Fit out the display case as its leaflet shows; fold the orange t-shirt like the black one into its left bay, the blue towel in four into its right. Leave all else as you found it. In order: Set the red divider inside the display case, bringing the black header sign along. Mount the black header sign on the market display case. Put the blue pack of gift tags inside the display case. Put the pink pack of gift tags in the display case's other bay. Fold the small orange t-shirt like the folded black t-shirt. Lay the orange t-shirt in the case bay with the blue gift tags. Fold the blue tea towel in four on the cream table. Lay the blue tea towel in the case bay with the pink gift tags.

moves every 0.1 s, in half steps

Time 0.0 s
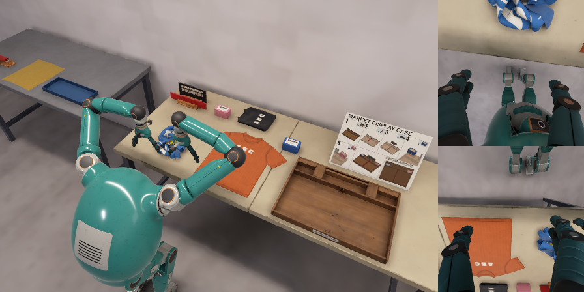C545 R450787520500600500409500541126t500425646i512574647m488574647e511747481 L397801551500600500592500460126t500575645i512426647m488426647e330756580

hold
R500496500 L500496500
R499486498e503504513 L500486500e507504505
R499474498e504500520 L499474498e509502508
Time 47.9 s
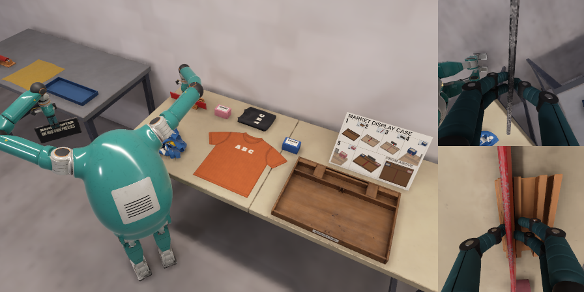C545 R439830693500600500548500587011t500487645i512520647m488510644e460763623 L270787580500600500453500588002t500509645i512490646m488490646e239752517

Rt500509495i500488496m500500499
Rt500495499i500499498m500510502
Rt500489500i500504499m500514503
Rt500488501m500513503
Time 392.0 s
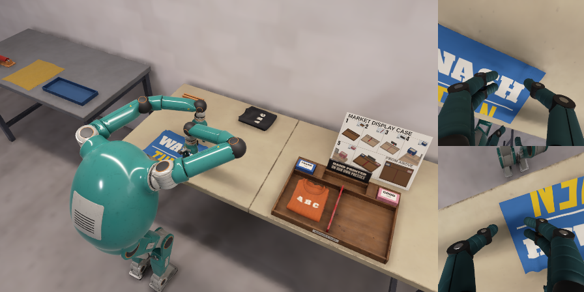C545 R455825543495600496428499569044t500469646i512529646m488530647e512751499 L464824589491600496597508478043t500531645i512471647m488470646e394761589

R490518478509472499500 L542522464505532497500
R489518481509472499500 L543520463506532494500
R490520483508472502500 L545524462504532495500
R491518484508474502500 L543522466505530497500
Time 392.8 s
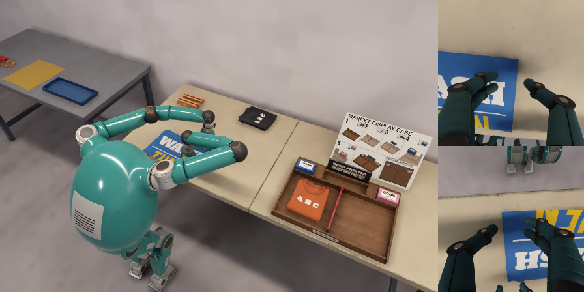C545 R452830539495600503413494548044t500469646i512529646m488530647e514754495 L476830580495600503587506451043t500531645i512471647m488470646e405766575

R504516507 L498516504
R507532512501500502500 L495532507
R503532510 L495532507
R502524503 L498524504
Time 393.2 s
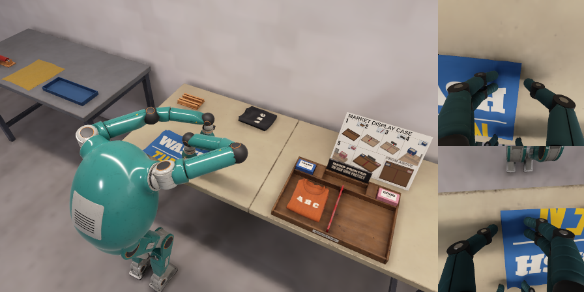C545 R453835540494600503413493548044t500469646i512529646m488530647e514757497 L475835581495600503587506452043t500531645i512471647m488470646e404768576

R500518500 L500518500
R500512500 L502512499
R500506500 L500506500
hold
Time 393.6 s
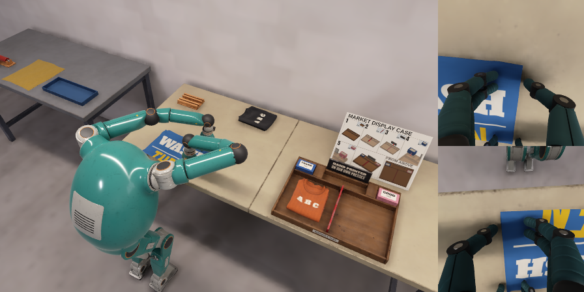C545 R453837540494600503413493548043t500469646i512529646m488530647e514758497 L475837581495600503587506452043t500530645i512471647m488470646e404770576

hold
Lt500501501
hold
R498504501t500504499i500497499m500497499 L498504501501500502500t500497500i500503500m500503500
R497504502501500502500t500507499i500495499m500494499 L497504502t500493499i500506499m500505499
Rt500510498i500493499m500493499 L495504503502500503500t500490498i500508499m500507499
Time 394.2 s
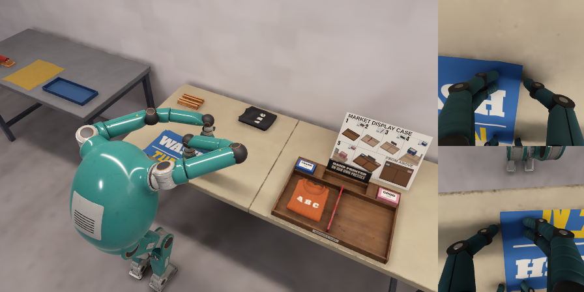C545 R453837541494600503413494549039t500471645i512527646m488528646e514758498 L475837581495600503587506451039t500529645i512473646m488472646e404770576

R495502503t500506499i500496500m500496500 Lt500493499i500505499
R495502503502500503500t500507498i500494499m500494499 L495502503t500493498i500506499m500506499
R495500503t500504500i500497500m500496500 L495502503501500502500t500493499i500506499m500506499
R497500502t500506499i500495499m500495499 L495502503i500506499m500506499
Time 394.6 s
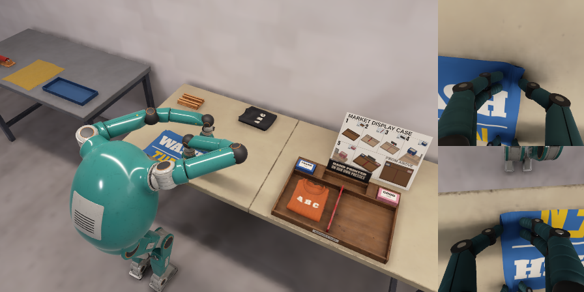C545 R452838541493600504413492549024t500480643i512521645m488521645e514759498 L474838582494600504587507452023t500519643i512480645m488479645e404770576

R497500502501500502500t500502500i500497500m500497500 L496500500502500503500t500495499i500505499m500505499
R497500502t500505499i500495499m500495499 L497500502t500496499i500505499m500505499
R497500502501500502500t500502500i500497500m500497500 L497500502501500502500t500496500m500504500
R497500502501500502500t500498503i500501502m500500502 L496500505501500502500t500497500i500503500m500503500
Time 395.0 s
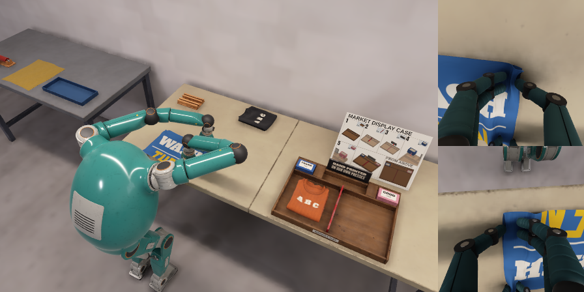C545 R451838542492600505413491548016t500484643i512517645m488517645e514759498 L473838582492600505587509452012t500514642i512485644m488485644e404770576

R497500502502500503500t500497502i500502501m500502501 L497500502t500497500i500503500m500503500
R497500502t500501500i500498500m500498500 L497500499502500503500t500497500i500504500m500503500
R497502502502500503500t500504499i500496499m500495499 L497500502t500497500m500503500
R497502502502500503500t500507498i500494498m500494498 L497500502502500503500t500497500i500503500m500503500
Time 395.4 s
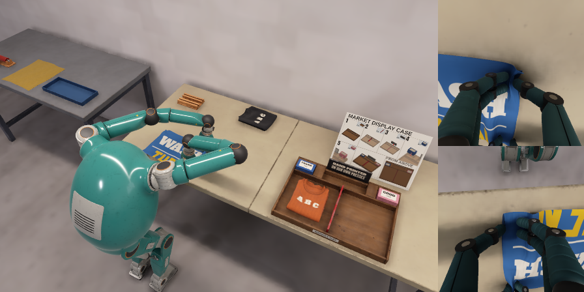C545 R450837542490599506413488548015t500484644i512516646m488516646e514759497 L472838582490599506587511452005t500511643i512489644m488488644e404770576

R497502502502500503500t500504499i500497499m500497499 L496500505502500503500t500497499i500503500m500503500
R493502504505500509500t500505499i500496499m500496499 L493500504504500507500t500497499i500503500m500503500
R490500506507500512500t500504499i500496500 L491500505506500510500t500497499i500503499m500503499
Rt500499503i500500502m500499502 L495500503505500509500t500497499i500503499m500503499
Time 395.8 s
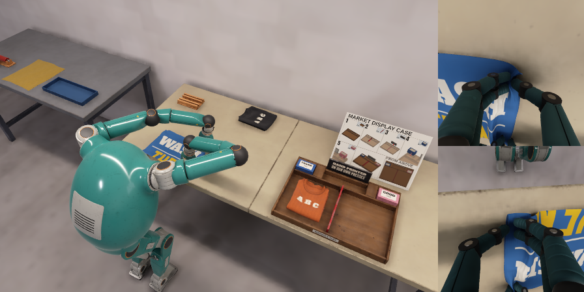C545 R449838543484598509414482548004t500490643i512512644m488511644e515760495 L471837583485599508586517452000t500508642i512492644m488491644e406770573

R498500501t500499503i500500502m500500502 L497502502
Rt500500503i500499502m500499502 L498502501
Rt500502501i500497500m500496500 Li500502500
Rt500503501i500495500m500495500
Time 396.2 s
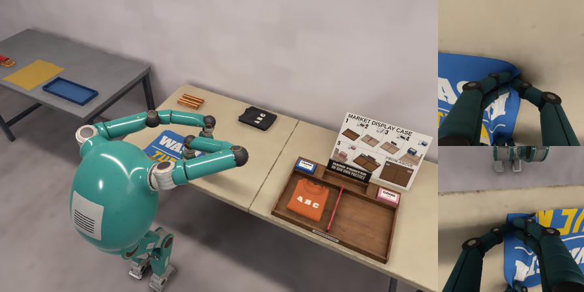C545 R448837543484598510414481548003t500491645i512511647m488510647e515760495 L470837583484598509586519453000t500508642i512492644m488491644e406770572

Rt500504500i500495500m500495500 Lt500497500
Rt500504500i500495500m500495500 Lm500503500
Rt500504500i500495500m500495500 Li500502499
Rt500504501i500495500m500494500 Lt500497499i500503499m500504499
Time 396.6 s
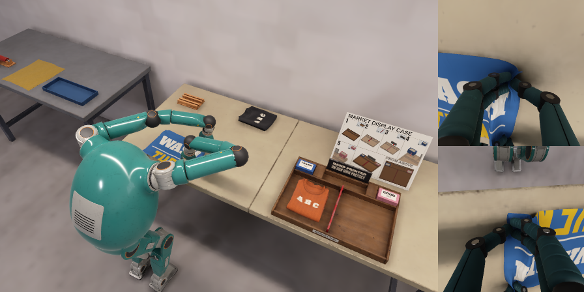C545 R448837543483598510414481548000t500494645i512506647m488506647e515760495 L470837583484598509586519453000t500507643i512492645m488491645e406770572

Rt500505500i500495500m500494499 Lt500496499i500504499
R497504499494500494500t500504499i500497499m500495498 Lm500504499
R496504500488500484500t500508496i500494497m500491496e486494552
R497504499485500479500t500512494i500491496m500488495 Lm500505499
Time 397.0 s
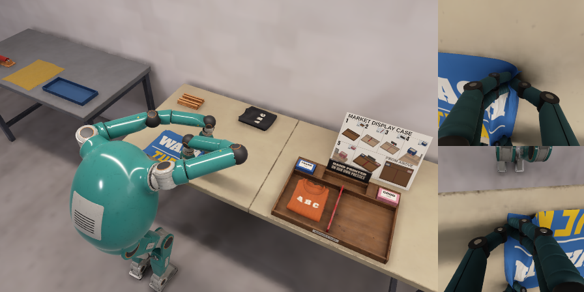C545 R448837543489599506413487548000t500496646i512504647m488503647e514759499 L471837583484598509586519453000t500507643i512493645m488491645e406770572

R498504501487500478500i500491496 Lt500496498i500505498
R503502498491500484500 Lt500495498
R510504494 Lm500505498
R516504491
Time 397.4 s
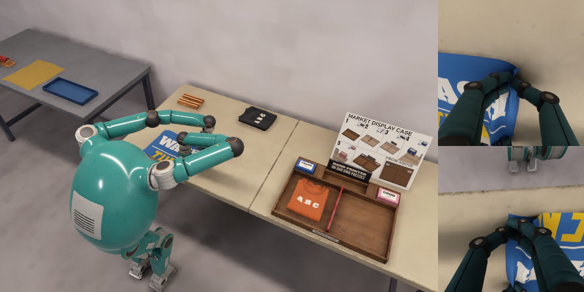C545 R449837543499600500413500549000t500498645i512501646m488500646e511758507 L470837583484598509586519453000t500507643i512493645m488492646e406770572

R519502489
R519504489
R517504490
R516504491
